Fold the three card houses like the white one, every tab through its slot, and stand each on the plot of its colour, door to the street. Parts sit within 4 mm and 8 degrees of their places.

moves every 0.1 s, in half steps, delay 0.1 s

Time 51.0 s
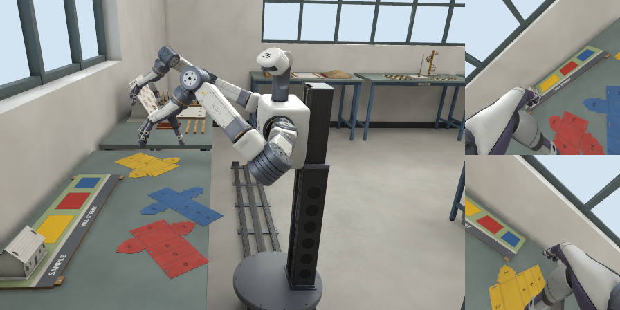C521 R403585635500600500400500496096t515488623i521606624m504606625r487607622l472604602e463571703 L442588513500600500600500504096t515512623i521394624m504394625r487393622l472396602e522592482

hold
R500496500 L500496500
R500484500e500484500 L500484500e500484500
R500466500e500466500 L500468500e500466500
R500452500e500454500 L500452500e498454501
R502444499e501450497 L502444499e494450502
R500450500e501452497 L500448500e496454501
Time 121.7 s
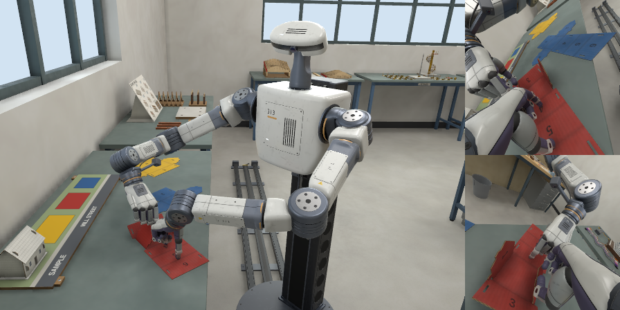C521 R432653498502600496564496423004t518533606i518561608m506543574r490540566l479539560e434614593 L451663483499600500560500420046t511495624i515411624m506457575r490460566l479461560e542609444

R512500511
R502468499e491482503
R487444488504500494500 Lt500501500
R470438477507500491500
R449454459512500487500
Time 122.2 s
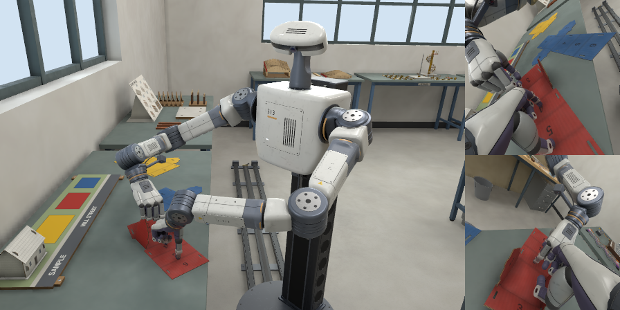C521 R435649500503600497564496423004t518533606i518561608m506543574r490540566l479539560e434612595 L451663483499600500560500420046t511495624i515411624m506457575r490460566l479461560e542609444

R436480444515500484500
R435502442517500481500 Li501501500
R440512449517500481500
R452518460515500482500
R467518472515500482500 Lt500500499
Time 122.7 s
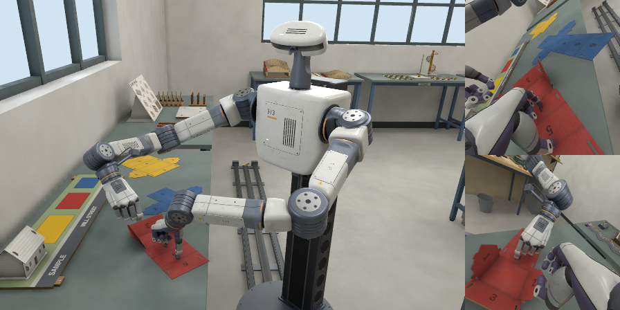C521 R421643489518598510563496423004t518533607i518561608m506543574r490540566l479539560e432606571 L451663482499600500560500420046t511495623i515411624m506457575r490460566l479461560e542609444

R482514485 Li500501500
R491508493505500496500
hold
Lt500501501
hold
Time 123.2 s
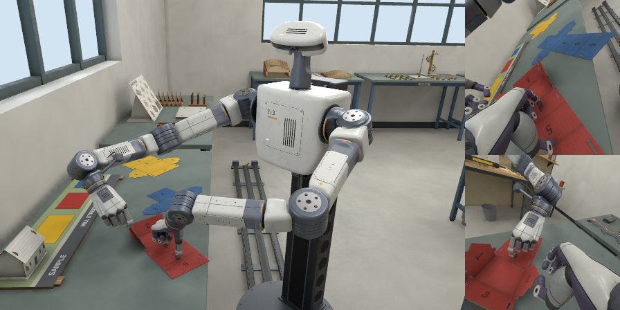C521 R418645485526595517563496423004t518533606i518561608m506543574r490540566l479539560e435601558 L451663482499600500560500420046t511495622i515410623m506457575r490460566l479461560e542609444

hold
R500516500 Li500502501
R501526502501500497500
R501528504
R501522502
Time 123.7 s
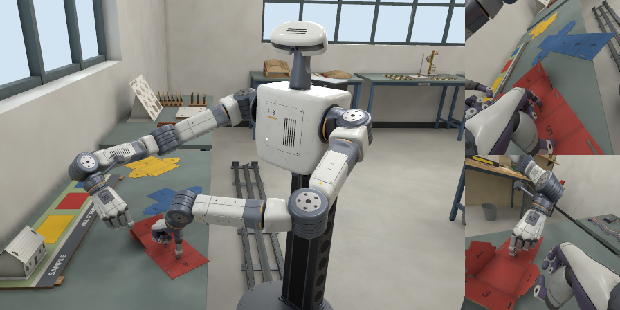C521 R418647486526595517563496423004t518533606i518561608m506543574r490540566l479539560e435602558 L451663482499600500560500420046t511495623i515411624m506457575r490460566l479461560e542609444

R501516502 Lt500500501
R500508500
R506506504494500508500 Lt501499501
R512504511487500517500t499500500
R519502517481500524500e484528593
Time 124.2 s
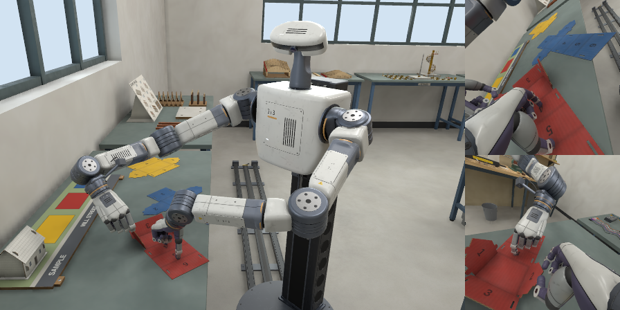C521 R419650487525596516563496423005t518532606i518562608m506543574r490540566l479539560e435604561 L451663482499600500560500420046t511495624i515411624m506457575r490460566l479461560e542609444

R522504520479500524500
R521508518481500524500
R516512515484500521500
R510518509489500512500i500499501 Lt501500500
R501522504t500501501i500498501 Li501502500
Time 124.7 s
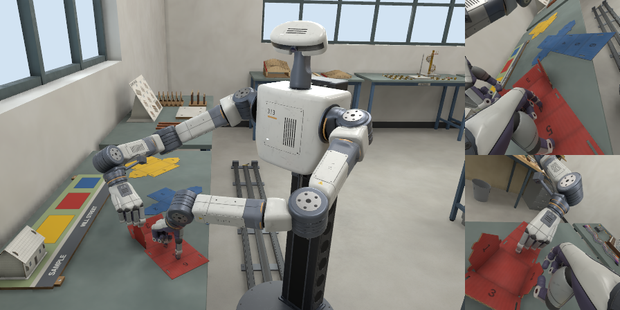C521 R423648491504600499564496423005t517533606i518562607m506543574r490540566l479539560e433610582 L451663482499600500560500420046t511494624i515411624m506457575r490460566l479461560e542609444

hold
R496524499t500501502 Lt501500500
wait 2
L502516495
R496526499i500497501 L501506496501498497500t502504501i501496502
Rt500501502 L498496505497486497500t503509501i502492502
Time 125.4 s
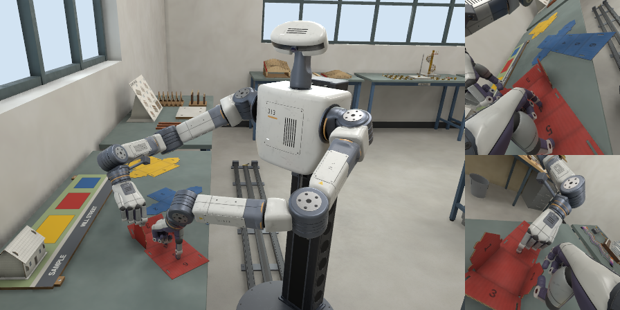C521 R424648491502600496564496423005t517533606i518562607m506543574r490540566l479539560e433611584 L451663482499600499560500420045t511494623i515410624m506457575r490460566l479461560e542609444

L496488518492472496500i502490501
L495480527490466497500t503507501i501493500
L493476528490464497500i499499500
L492480526490464497500t501502500e488474496
Ri500497501 L492484526490464497500
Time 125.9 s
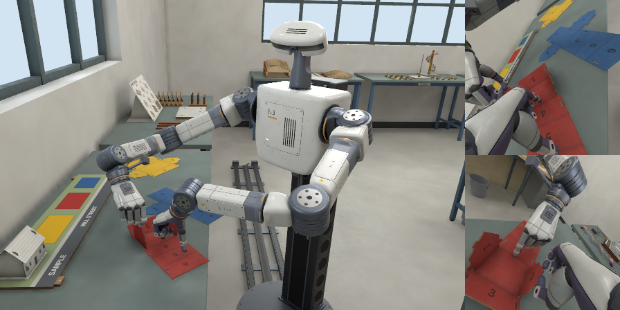C521 R423648491502600496564495423005t517532606i518562608m506543574r490540566l479539560e433611584 L451659487503600494577494436061t515505625i516400626m506457575r490460566l479461560e542605442

L492484526490464497500
L493486528490464497500
Rt500502502i500496501 L493488528490464497500
L494490530490464497500
Rt500502501 L495490527490464497500
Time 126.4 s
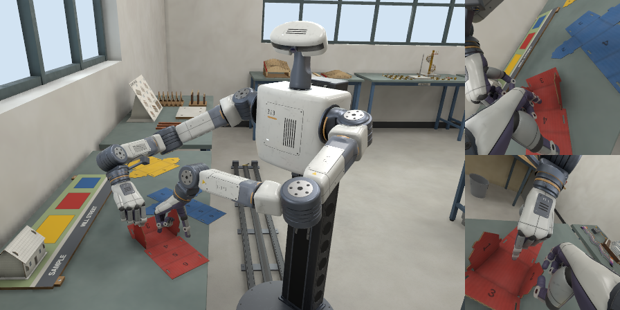C521 R423648491502600496564495423005t517532606i518562608m506543574r490540566l479539560e433611584 L451655494508599487593488464061t515505624i515401626m506457575r490460566l479461560e537601444

L495490527490464497500
Rt500503501 L493490528490464497500
L489490529490464497500
Rt500503500 L484494527490468497500e457488541
L478496529493474498500
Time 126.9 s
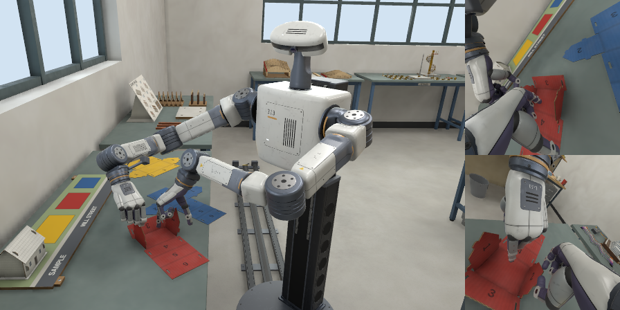C521 R423648491502600496564495423005t517532606i518562608m506543574r490540566l479539560e433611584 L450651501515597482599484496061t515505624i515401626m506457575r490460566l479461560e528600452

L473500531497484499500
Rt501504500 L470502534499494498500
L468502535
Rt501504499 L468502535
L468504535
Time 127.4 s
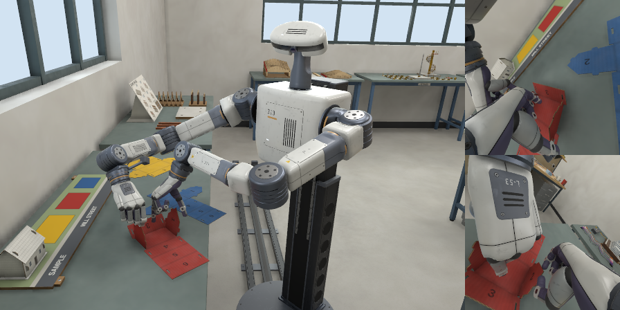C521 R423648491502600496564495423005t517532606i518561608m506543574r490540566l479539560e433611584 L444650509519596481598483510061t515505624i515401626m506457575r490460566l479461560e519599463

L468504535
Rt501505499 L467506533
L466508531
L473518520
L479526507
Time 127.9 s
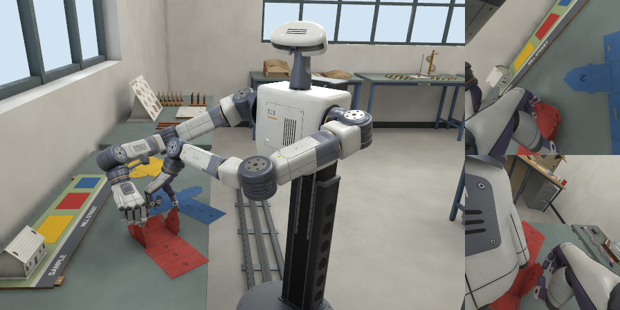C521 R423648491502600496564495423005t517532606i518561608m506543574r490540566l479539560e433611584 L436651518519596481598483510061t515505624i515401626m506457575r490460566l479461560e513599473

L486528496
R499526503 L491522493e501504502
L497514486e503498490
L501506478
L502496476
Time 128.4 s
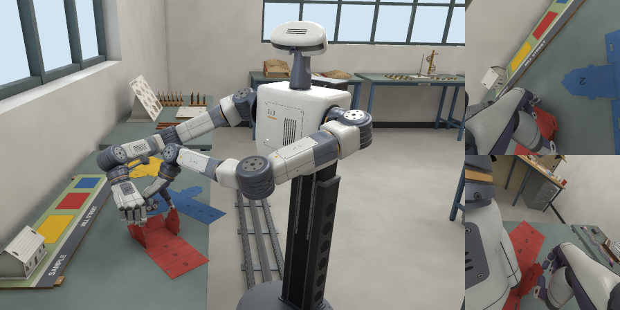C521 R423648491503600496564495423005t517532606i518562608m506543574r490540566l479539560e433611584 L434656519519596481598483509061t515505624i515401626m506457575r490460566l479461560e512600476

L499488475
L497488473
L496492476
L496496482
L497498491
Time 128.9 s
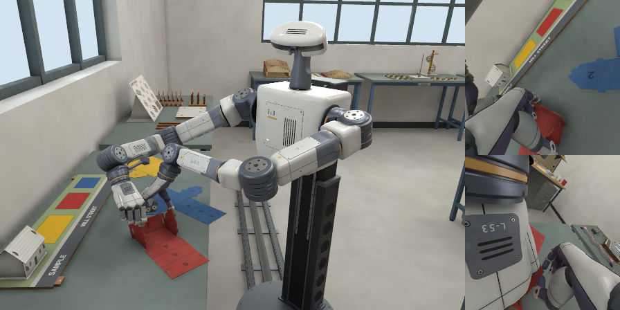C521 R423648491502600496564495423005t517532606i518562608m506543574r490540566l479539560e433611584 L434654513518596481598483509061t515505624i516401626m506457575r490460566l479461560e514599471

Li499500499
Rt501506498
hold
hold
hold
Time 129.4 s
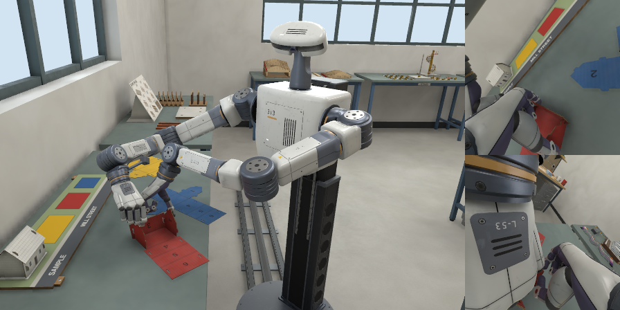C521 R423648491503600496564495423005t517532606i518562608m506543574r490540566l479539560e433611584 L434653512518596481598483509061t515505624i515401625m506457575r490460566l479461560e514599470

hold
Ri501496501
L495506498i499500501
Li500500501
Ri500495501
hold
Lt500499500m500500499l500500499
Rt500506498
Lm500500498r500500499
R499526504 Lt500499500l500500499
L498502494
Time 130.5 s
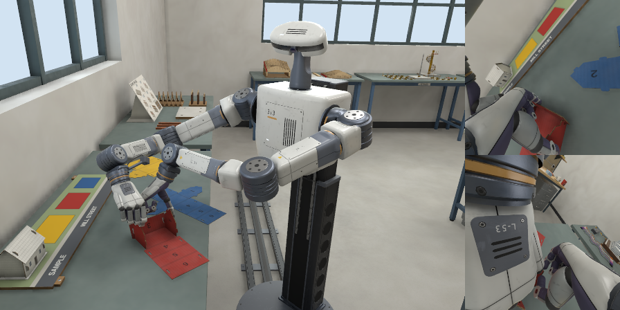C521 R423648491503600496564495423005t517532606i518562608m506543574r490540566l479539560e433611584 L434653512518596481598483509061t515504624i515401626m506457573r490460565l479461559e514599471

L501502491i500501500
R499526503 L504502488t500499500
L506502487
L504504488
L501504491
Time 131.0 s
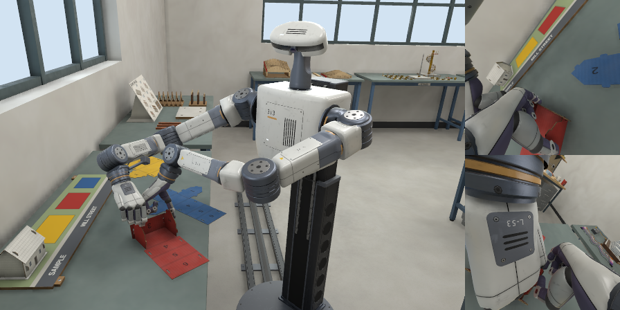C521 R424648491503600496564495423005t517532606i518562608m506543574r490540566l479539560e433611584 L435653510518596481598483509059t515503624i515401626m506457573r490460565l478461558e515599469

hold
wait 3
L500502500
L502502499
L503504497
L504504492
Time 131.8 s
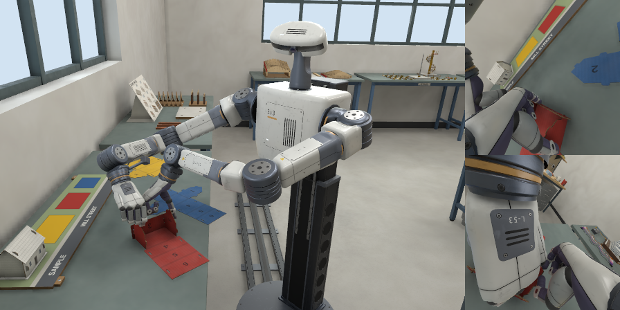C521 R424648491503600496564495423005t517532606i518562608m506543574r490540566l479539560e433611584 L436653509518596481598483509059t515503624i515401625m506457573r490460565l478461558e516599468

L505504490
L503502490
L500502494
L500504494t500502500m500500502r500500501l500500501
hold
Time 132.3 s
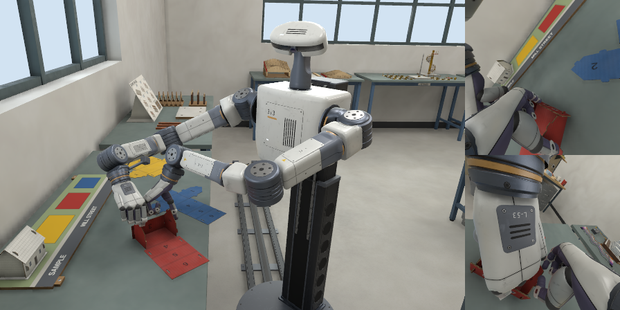C521 R424648491503600496564495423005t517532606i518562608m506543574r490540566l479539560e433611584 L438653508518596481598483509060t515503624i516399625m506457573r490460565l478461558e517600466

Lt500502500
Li498504501
Li498505501
R497502497500500500500i500494501 L497502497500500500500
hold
R497506499 Li498504500
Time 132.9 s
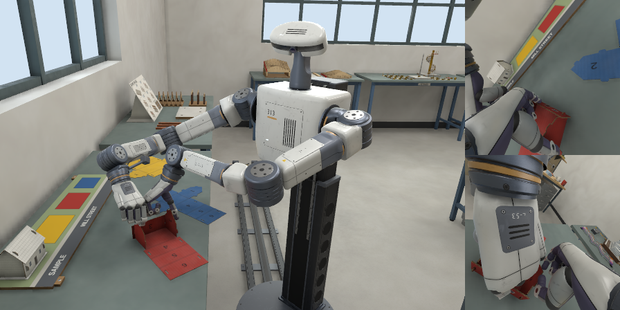C521 R423648491503600495564495423002t517535605i518560609m506543574r490540566l479539560e433611584 L438653508518597481598483508061t515505624i515402626m506457575r490460566l478461559e517600466

Li499502500
Rt501503500i501497498
Rt501502500
R498510501 L498502501i499501500
R498514501t500501500i500497497 L496502506
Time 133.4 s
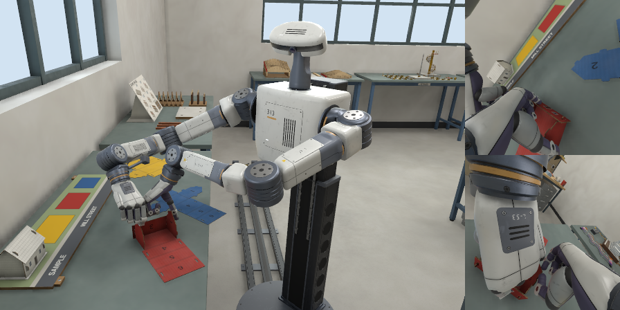C521 R423648491503600495564495423001t518536604i518560609m506543574r490540566l479539560e433611584 L438653508518596481598483509060t515505624i515403626m506457575r490460566l478461559e517600466

R498516501t500500501 L494502506i499500500
Rt500499502i500498498 L492502503i500499500
Li501498500
R500514500t499498503
Rt499497504
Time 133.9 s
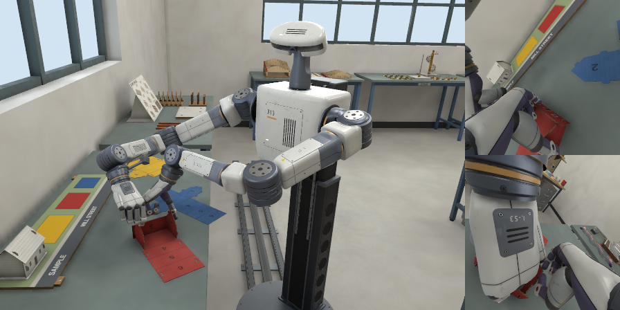C521 R423648491502600495564495423002t518535604i518561607m506543574r490540566l479539560e433611584 L437654509518596481598483509061t515505624i515402625m506457575r490460566l478461559e516600467

hold
Rt500497504
Rt500497504i500498499
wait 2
Rt500498503
hold
L499500498
Ri500499500
hold
Rt501500502
hold
Rt501500501
R497514499
R497516499i500499501
R497518499
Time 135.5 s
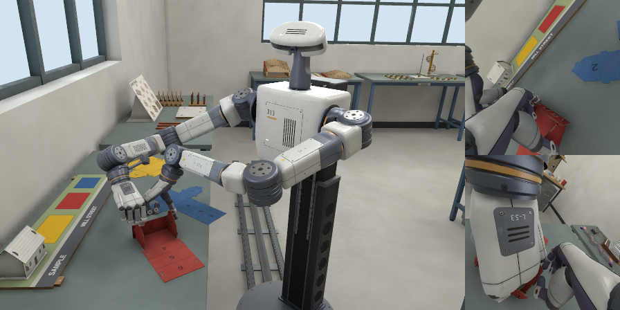C521 R423648491502600495564495423005t517532607i518561607m506543574r490540566l479539560e433611584 L437653509518596481598483509061t515505624i515401626m506457575r490460566l478461559e516600467

R497518499t501501501 L496502499
L495502498
Rt501502500
Ri499500501
hold
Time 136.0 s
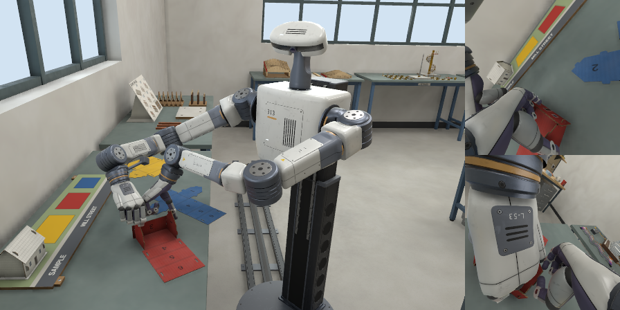C521 R423648490502600495564495423005t517532607i518561607m506543574r490540566l479539560e433611583 L436653509518596481598483509061t515505624i515401626m506457575r490460566l478461559e516599467

Rt501502500i499500502
Rt501502500
Rt501503500
hold
Rt501503499
hold
Rt501504499 L495502498
hold
Rt501504498 L495502498
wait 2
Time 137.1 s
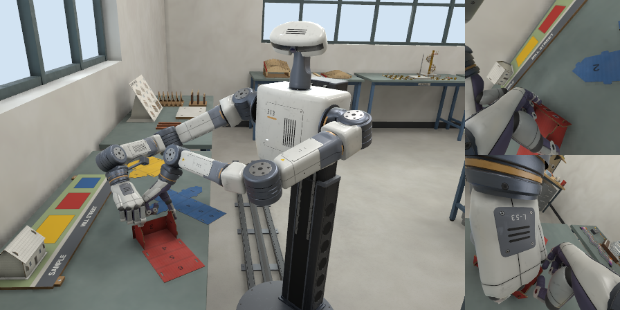C521 R423648490503600495564494423005t518532606i518561607m506543574r490540566l479539560e433611583 L436653508518596481598483509061t515505624i515401626m506457575r490460566l478461559e516599467

Ri499499502
hold
Rt500504499 Lt500499500
hold
Ri499499503
hold
L498500501t500505499i500496499
L498498507
R500514500t500502499i499502502 L500492513
R500506500t500501499i499503502 L502476512
R499494498 L501460508
R499478498i499502501 L499448504
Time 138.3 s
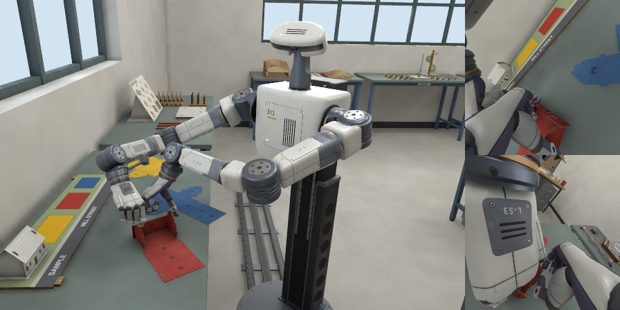C521 R423648490503600495564495423006t518533606i518563609m506543574r490540566l479539560e433611583 L436651510518596481598483509067t515509623i515398625m506457575r490460566l478461559e515599468

R501470502499504496500t499501501i500498499 L505448496t500487501i500512501e498468488
R501478510500516487500t500500501i501497498 L522458484t500485498i500515497e506460470
R502488516500526481500 L534472471t500486495i500513495e519462453
R500496519498528477500 L538486459t500489489i501512484e527478450
R499498522496528478500 L534494454t501489485i501511485e532494453
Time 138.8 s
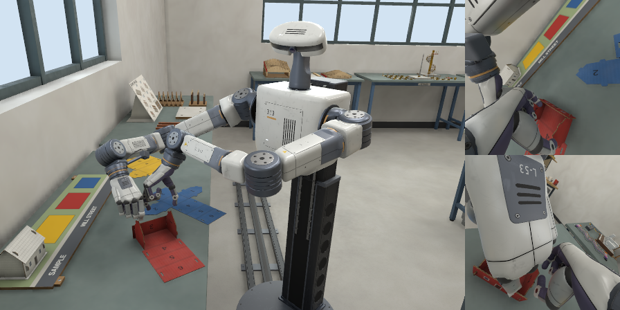C521 R423643492510599495556490417004t517533606i518562609m506543574r490540566l479539560e432610587 L440640508518596481598484509045t515495622i515413622m506457575r490460566l478461559e517590462

R501500521496530478500 L534500452502498499500t501488487i501510489e533500456
R501500521496530478500 L534504452503496501500t501487492i501510496
R499502522498530475500 L534506452501492504500i502511499
R499504522498530477500 L531506451502488506500t501490499i501512500
R499504522498530477500 L531508449503484508500t501493500i501505500
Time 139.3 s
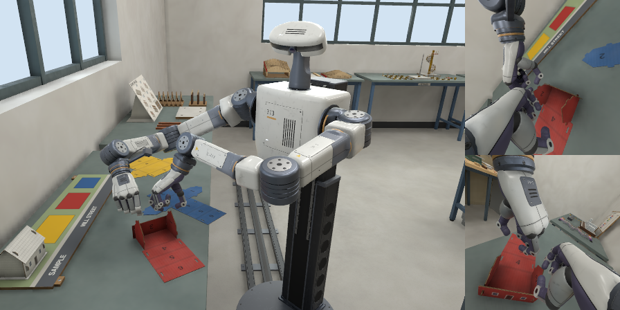C521 R424643497527595487529479407004t518533606i518562608m506543574r490540566l479539560e434614598 L449640496517597482598485511019t517477606i517430608m506457575r490460566l478461559e526590450

R501506521496528478500 L529512449505484507500i501505500
R501508521496528478500 L529516449505486507500t500496500i500501500
R503510520498530477500 L526518448503486508500t499504499i500504499m500500499
R503510520498530477500 L524518449503484508500t500503500i500501500m500499500e544524476
R506512517496528478500 L523520451505484507500t501500500
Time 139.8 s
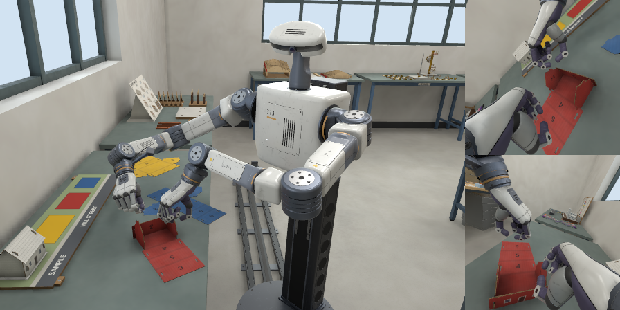C521 R425644502540589477502474403004t518533606i518561608m506543574r490540566l479539560e438616610 L456642484513598487597490523007t517469606i518437608m506457574r490460566l478461559e538594440

R508514516496530478500e515500543 L524522449505486507500i500502499m500500499
R509516514498530475500e515498541 L524522449503486508500t500495500i500501500m500501500
R510518511498530477500 L522520450503486508500t500499499i500502499m500501500
R510520509496530478500 L522522450503484508500t500499500i500499501m500500501
R511518507496528478500 L522520450503486508500t500499500i500501500
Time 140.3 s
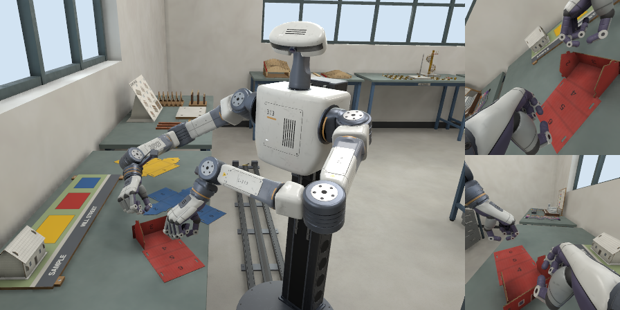C521 R427647505550578462468476408004t518533606i518561608m506543574r490540566l479539560e442616621 L462648470507599492593496537005t518468606i518440607m506457574r490460566l478461559e551600435

R511518507498528477500 L524524449505486507500t500497499i500503499m500499498r500499498l501500498
R512518504498528477500 L521524452505486507500t500499500i500499500m500499500r500500501l501500500
R512520504496530478500 L518530455503484508500i500499500r500500501
R510520505496530478500 L513538459503484508500l500500501e530514496
R510518505497526480500 L506546468503486508500m500500501
